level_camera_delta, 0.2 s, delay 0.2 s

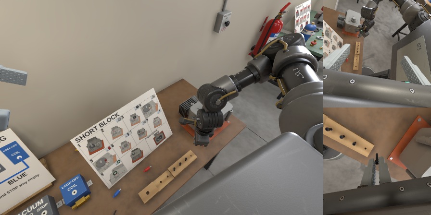R 159 652 352, -3 99 13, 10 -13 99, 9. L -192 140 140, 78 56 26, 47 -26 -84, 110. Base. Camera 804, 0 77 64, 100 0 0

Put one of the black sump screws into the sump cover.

R538409550509453491491 L501500500500500500500 B500500500
